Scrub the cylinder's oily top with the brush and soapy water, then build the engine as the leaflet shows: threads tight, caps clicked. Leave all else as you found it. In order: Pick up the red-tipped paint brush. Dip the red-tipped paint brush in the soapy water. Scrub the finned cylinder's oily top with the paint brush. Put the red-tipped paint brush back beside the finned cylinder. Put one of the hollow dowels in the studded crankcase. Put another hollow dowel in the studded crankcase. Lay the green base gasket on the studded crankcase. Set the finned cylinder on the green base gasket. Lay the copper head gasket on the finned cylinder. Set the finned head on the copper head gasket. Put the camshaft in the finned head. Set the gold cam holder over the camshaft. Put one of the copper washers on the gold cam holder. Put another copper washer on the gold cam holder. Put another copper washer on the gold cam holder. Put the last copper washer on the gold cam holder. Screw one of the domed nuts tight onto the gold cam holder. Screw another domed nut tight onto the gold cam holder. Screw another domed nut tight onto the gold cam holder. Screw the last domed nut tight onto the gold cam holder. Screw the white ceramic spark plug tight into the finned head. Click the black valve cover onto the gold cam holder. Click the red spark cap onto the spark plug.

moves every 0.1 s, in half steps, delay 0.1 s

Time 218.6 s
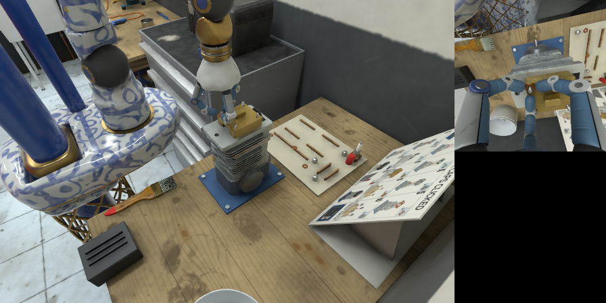C547 R492593366500600500599500489021t500482632i516509633m484509632e427492395

R500482500
R504462501500502500500
R521448502500510500500
R544446504499522502500
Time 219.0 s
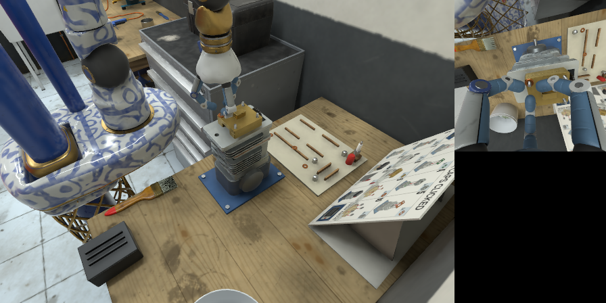C547 R493587367500600500599500488021t500482632i516509633m484509632e425492396

R578472508499538502500
R605504512500552500500
R615532514500556500500
R611550512500554500500e600536452
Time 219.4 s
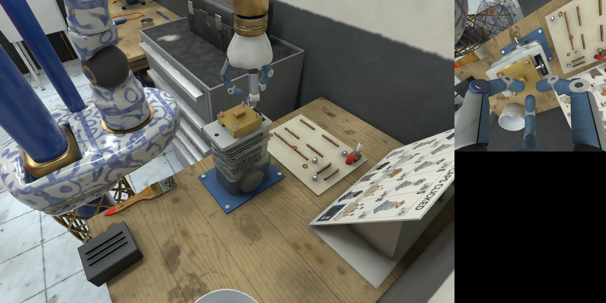C547 R511583369499600500591501458021t500482632i516509633m484509632e435494391

R605562512501552498500e597544460
R598572512501548498500
R592582512499544497500
R584590511499542497500
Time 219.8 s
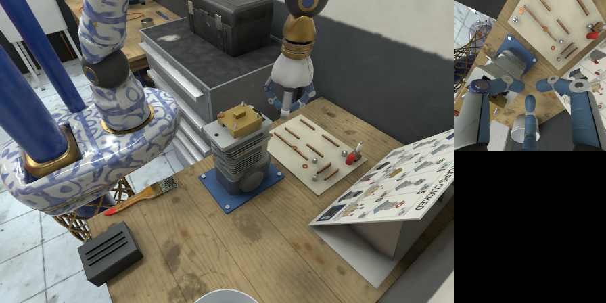C547 R534597371498600501568502427021t500482632i516509633m484509632e457503382

R574598509499538497500
R565604508499534497500
R555608506499528497500
R543610506499522497500
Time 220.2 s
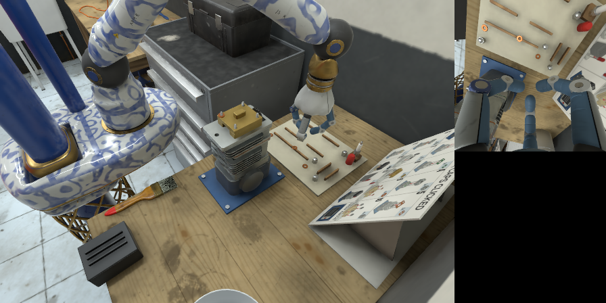C547 R551621373498600501544501410021t500482632i516509633m484509632e480522381

R526600504499514497500e543558493
R513582501499506497500
R504556500499502497500
R502534501
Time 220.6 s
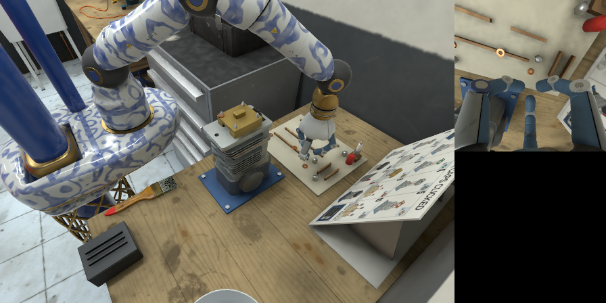C547 R555638374499600500538501407021t500482632i516509633m484509632e487531380

R500516500
hold
hold
hold
R500522500
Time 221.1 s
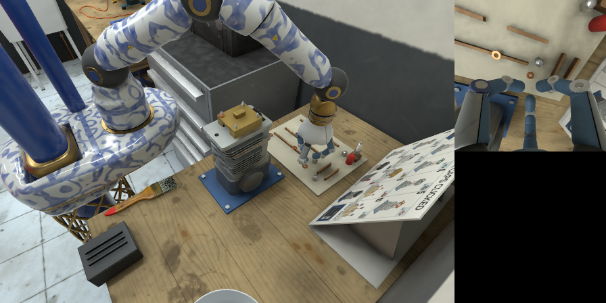C547 R555641374499600500538500407021t500482632i516509633m484509632e488533380

R499542502501500498500
R501546503
R500538500
R500526500
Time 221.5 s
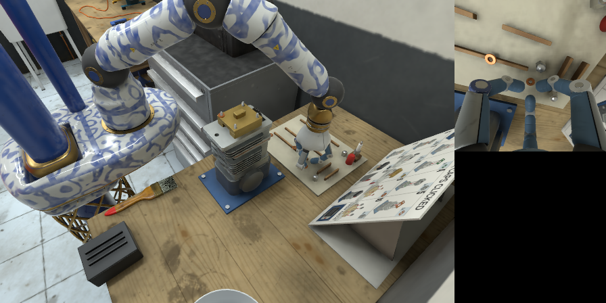C547 R555648374500600500538500407021t500482632i516509633m484509632e490537380

R500516500
R498508499
hold
hold
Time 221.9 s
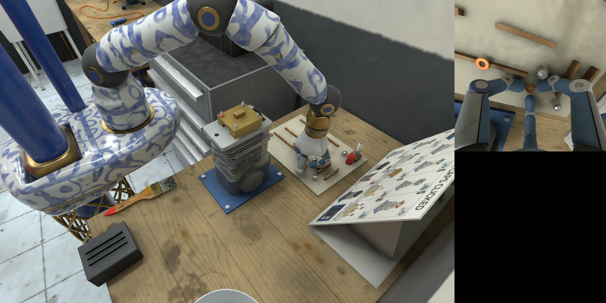C547 R555652374500600500538500407021t500482632i516509633m484509632e492539380

Ri499500500
Rt500503500i498499500m502499500
Rt500505500i496498500m504498500
Ri496497500
Rt500504500i496497500m504498500
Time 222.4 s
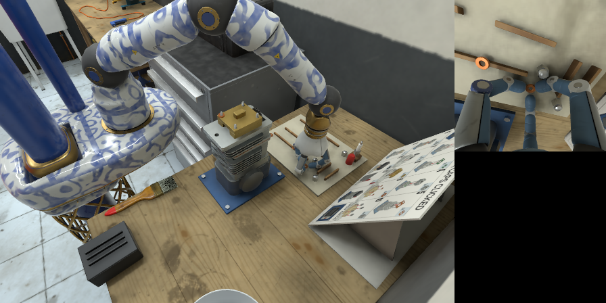C547 R555653374500600500538500407017t500484632i514508632m485508632e491539380

Rt500504500i496498500m504498500
Rt500501500i498499500m504497500
Rt500501499i498499498m502498498
Rt500502497i495497496m504497496
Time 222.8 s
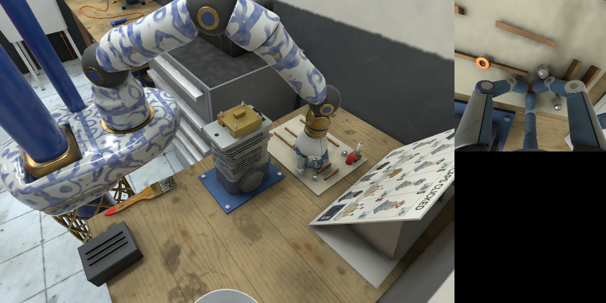C547 R555652374500600500538500407011t500487633i511506633m488507633e491539380

hold
hold
Ri496498497
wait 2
R500492500
R502484501
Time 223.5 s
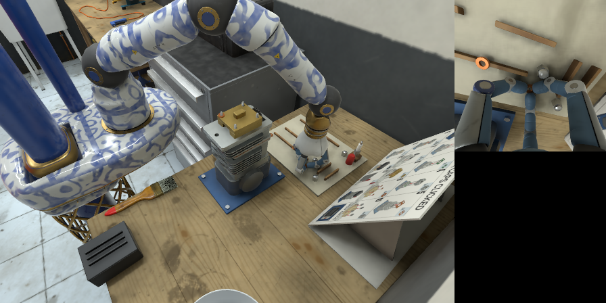C547 R555652374500600500538500407011t500486632i511507632m488507632e491539380

R500478500
R500474500
R500462500500502500500
R497446501
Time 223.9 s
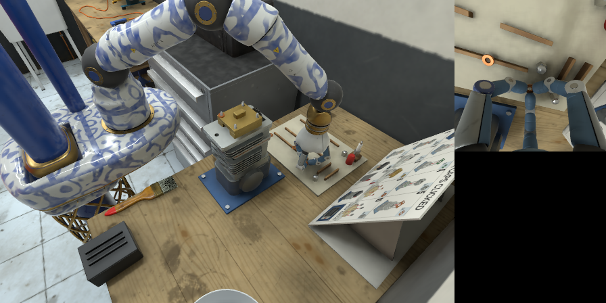C547 R555648374500600500538500407011t500486632i511507632m488507632e490537380

R491422501500502500500
R487398499500506500500i497497497
R478386500501510503500
R467386502501512503500e445434505
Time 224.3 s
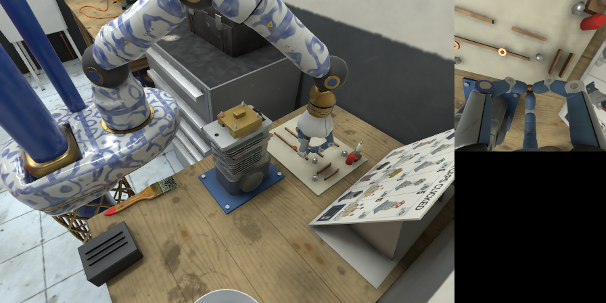C547 R553631374501600500535500406011t500486632i511506632m488507632e484526382

R455388500499516502500
R442392499499522502500
R431400501501526503500
R422410502501530503500
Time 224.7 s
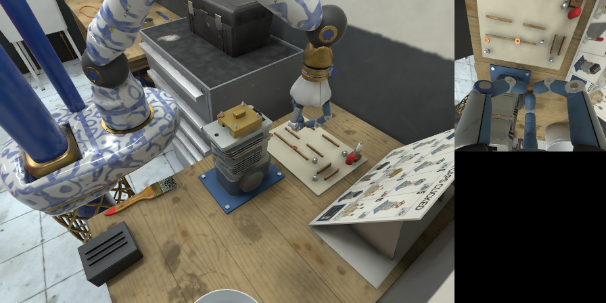C547 R543607374501600500523500403011t500486632i511506632m488507632e470511385

R409422502499534502500
R399436502499538502500
R393454504501540503500
R399472502501538503500
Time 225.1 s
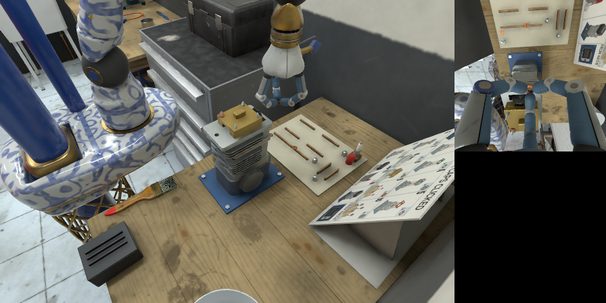C547 R524590375501600500498500400011t500486632i511506632m488507632e449498390

R422494502501530503500
R448510502501520503500
R474510501501510503500
hold
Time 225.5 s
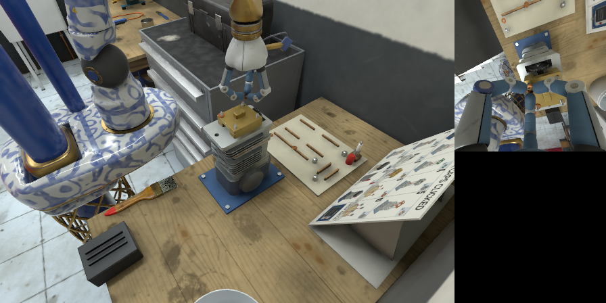C547 R507587376501600500476501403011t500486632i511506632m488507632e434493395

R498500499499500502500
Ri497496498
R500502500
R501506498
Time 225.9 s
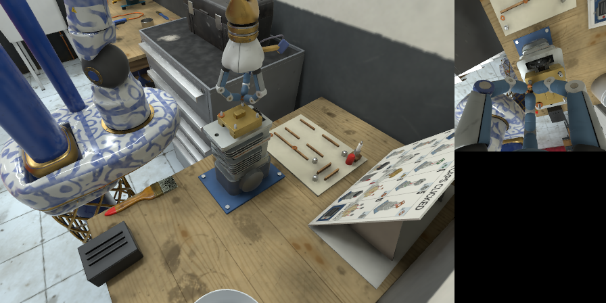C547 R505588376500600500475500403011t500486632i511506632m488507632e433493395

R501512498
R501512498
R500508500
R500508500
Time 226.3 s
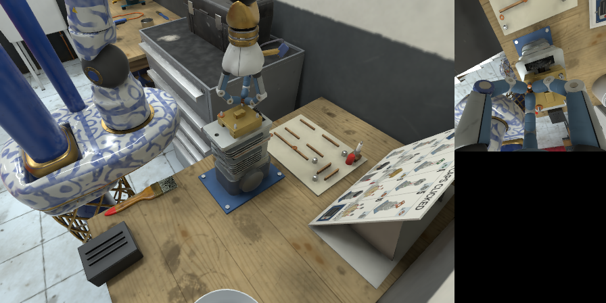C547 R506590375500600500475500403011t500486632i512505632m488507632e435493394

R500510500
R500510500
R500508500t500504498i496499498m503497498
R500506500
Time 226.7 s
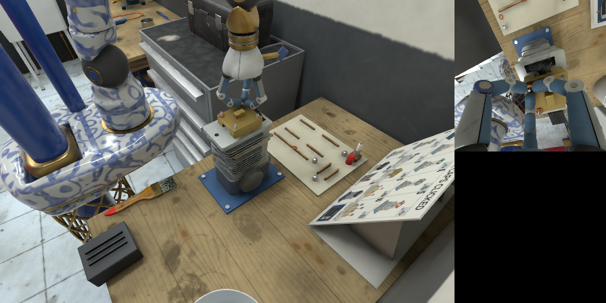C547 R506592375500600500475500403011t500486632i512505632m488507632e435493394

hold
hold
hold
Rt500502499i498499499m502498499
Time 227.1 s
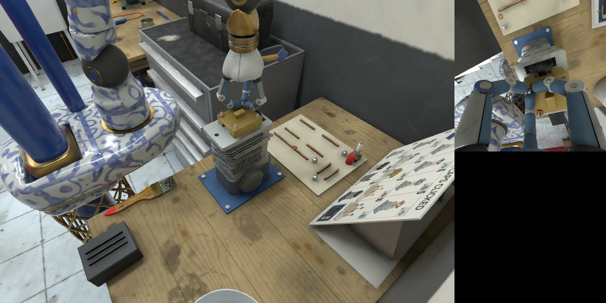C547 R506593375500600500475500403011t500486632i512505633m488507633e436493394

Rt500499500i500499500m501500500
Ri501501500m499501500
Rt500498500i502501500m498501500
Rt500496500i504503500m496502500
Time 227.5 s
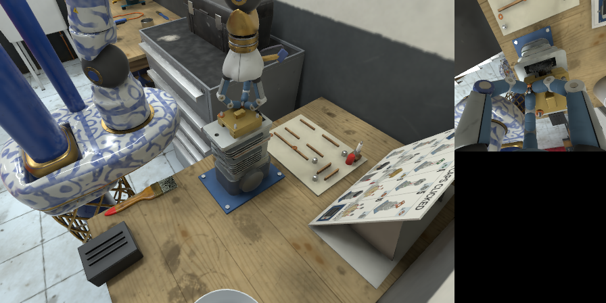C547 R506593375500600500475500403012t500486632i512505633m488507633e436493394

Ri504503500
hold
Ri501502500
hold
hold
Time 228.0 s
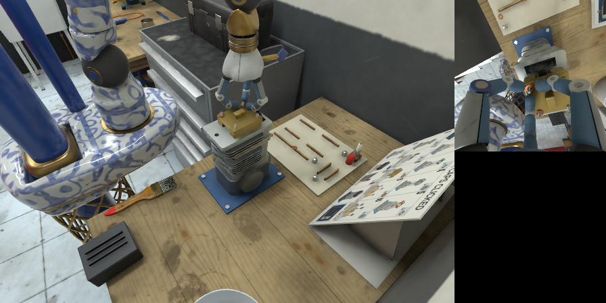C547 R506593375500600500475500403020t500482632i516509633m484509633e436493394

R500478500
R503460503500496500500
R513460518500474500500
R526470533500450500500
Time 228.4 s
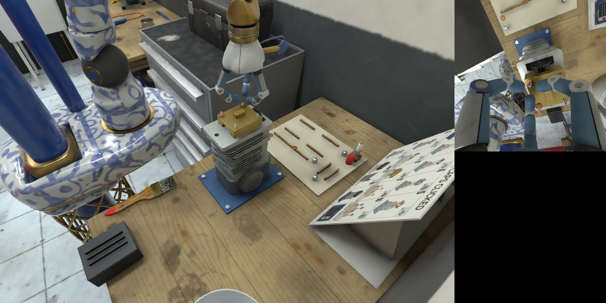C547 R506587376500600500479500402020t500482632i516509633m484509633e434493395

R535490543500436500500
R535510548500430500500
R535524548500428500500
R537532548501426498500
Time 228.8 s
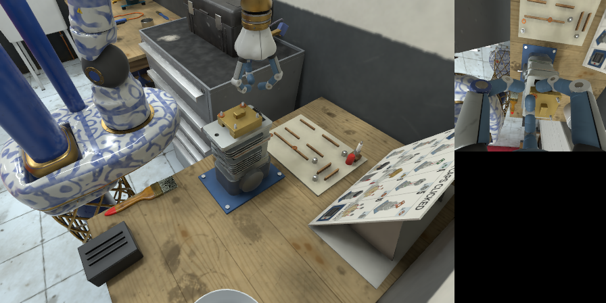C547 R513586386500600500528500404020t500482632i516509633m484509633e438494395

R535540548501428498500e541514492
R535548548500428500500e547518490
R535558548500428500500
R535568550501428498500
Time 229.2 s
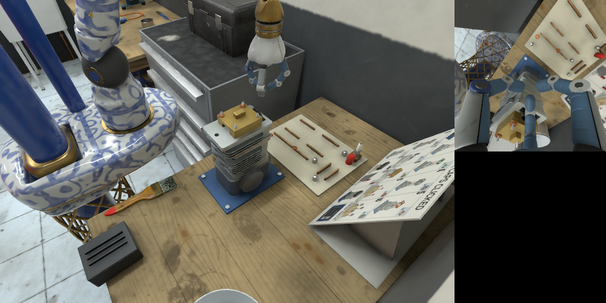C547 R521596396500600499575500433021t500482632i516509633m484509633e447497394

R535580550501428498500
R534594545501430498500
R529610541501438498500
R522616532501450498500
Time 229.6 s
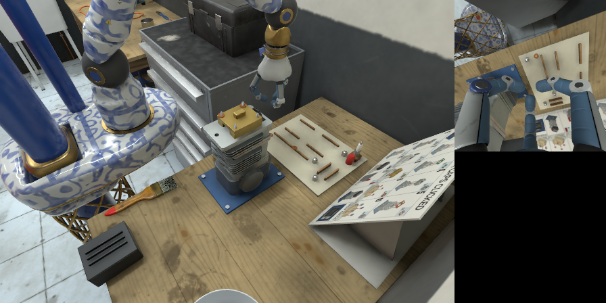C547 R529615407500600499598500481021t500482632i516509633m484509633e462505393

R515608523501468498500
R508592512501482498500
R503564503e536534496
R500536500
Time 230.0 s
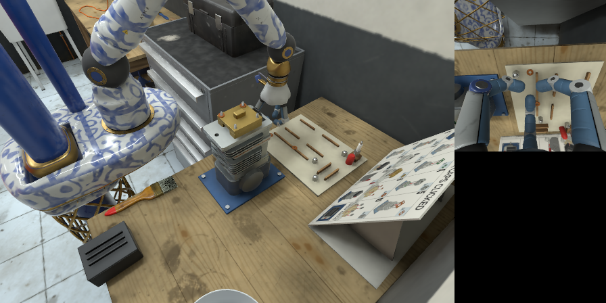C547 R532638411500600500600500504021t500482632i516509633m484509633e477516394

R498516499500500500500
hold
hold
hold
hold
